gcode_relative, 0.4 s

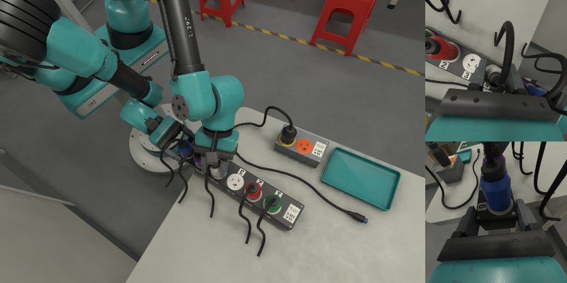R 583 -36 46, 95 19 -25, 20 -98 0, 70. L 713 -27 110, 31 -53 -79, -86 -51 0, 37. Camera 904 -97 671, -40 19 -90, 68 72 -15

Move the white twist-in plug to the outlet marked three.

T1 G91 G1 X0.0 Y0.0 Z0.0 A0.0 B0.0 C0.0 S56.0
T2 G91 G1 X8.4 Y2.0 Z18.1 A0.0 B0.0 C-0.3 S26.8
